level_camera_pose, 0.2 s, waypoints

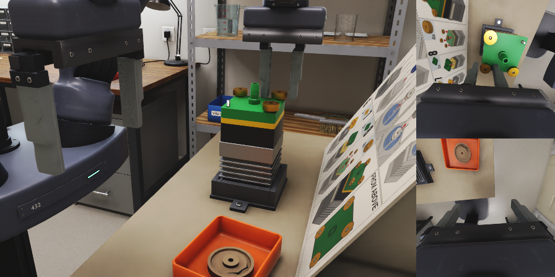R -105 124 324, 0 100 0, -37 0 -93, 110. L 109 138 550, 0 100 0, -95 0 31, 31. Camera 301, 0 37 93, 100 0 0
R474531331500600500463500407110 L527534387500600500405500531031

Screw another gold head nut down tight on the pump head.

L527534388500600500402500483031
